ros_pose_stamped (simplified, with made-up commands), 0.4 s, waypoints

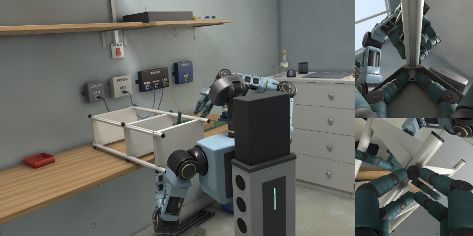R 317 6 999, -12 73 -67, -70 42 58, 12, tips 18 -15 131, 19 14 131, -19 7 128, -19 -6 128. L 317 33 960, -21 -70 68, -19 71 68, 112, tips 19 92 115, 19 -92 115, -19 -14 131, -19 10 131. Base. Camera -992 760 1346, 87 -43 -23, -45 -89 -8
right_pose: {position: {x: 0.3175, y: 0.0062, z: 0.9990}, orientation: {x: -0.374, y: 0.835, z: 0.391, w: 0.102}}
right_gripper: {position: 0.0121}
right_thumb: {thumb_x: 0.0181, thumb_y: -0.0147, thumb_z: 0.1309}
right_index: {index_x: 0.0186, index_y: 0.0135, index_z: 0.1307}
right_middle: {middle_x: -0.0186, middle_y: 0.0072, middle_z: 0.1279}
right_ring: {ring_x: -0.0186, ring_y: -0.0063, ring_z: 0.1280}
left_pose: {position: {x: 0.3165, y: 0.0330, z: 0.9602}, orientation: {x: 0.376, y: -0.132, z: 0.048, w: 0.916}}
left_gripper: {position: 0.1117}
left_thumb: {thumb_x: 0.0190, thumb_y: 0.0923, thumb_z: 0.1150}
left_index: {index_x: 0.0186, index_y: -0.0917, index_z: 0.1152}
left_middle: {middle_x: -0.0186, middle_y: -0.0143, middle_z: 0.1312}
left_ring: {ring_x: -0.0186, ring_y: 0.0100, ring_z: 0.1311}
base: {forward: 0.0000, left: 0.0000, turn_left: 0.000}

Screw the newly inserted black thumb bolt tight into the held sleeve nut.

right_pose: {position: {x: 0.3190, y: 0.0050, z: 0.9975}, orientation: {x: -0.318, y: 0.860, z: 0.391, w: 0.077}}
right_gripper: {position: 0.0000}
right_thumb: {thumb_x: 0.0189, thumb_y: 0.0174, thumb_z: 0.1112}
right_index: {index_x: 0.0186, index_y: -0.0295, index_z: 0.0969}
right_middle: {middle_x: -0.0186, middle_y: -0.0270, middle_z: 0.1007}
right_ring: {ring_x: -0.0186, ring_y: 0.0279, ring_z: 0.1004}
left_pose: {position: {x: 0.3169, y: 0.0331, z: 0.9599}, orientation: {x: 0.376, y: -0.132, z: 0.049, w: 0.916}}
left_thumb: {thumb_x: 0.0190, thumb_y: 0.0924, thumb_z: 0.1150}
left_index: {index_x: 0.0186, index_y: -0.0918, index_z: 0.1150}
left_middle: {middle_x: -0.0186, middle_y: -0.0027, middle_z: 0.1268}
left_ring: {ring_x: -0.0186, ring_y: -0.0025, ring_z: 0.1253}
base: {forward: 0.0002, left: -0.0001, turn_left: 0.000}
